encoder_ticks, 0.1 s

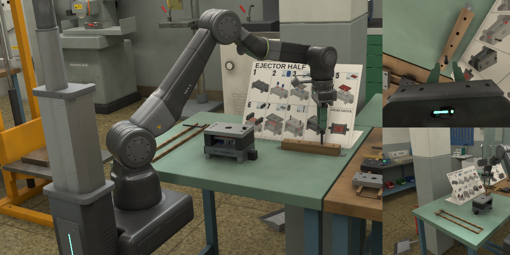R joints 29 54 50 0 76 29, 603 -374 109, -1 0 -100, 84 54 0, 31. Torso joints 456. Base. Camera -932 -913 652, 78 54 -31, 55 -83 -8
2376,2661,2618,2048,2915,2376,31,456,0,0,2048

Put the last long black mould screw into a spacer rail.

2376,2663,2622,2048,2910,2376,31,456,0,0,2048
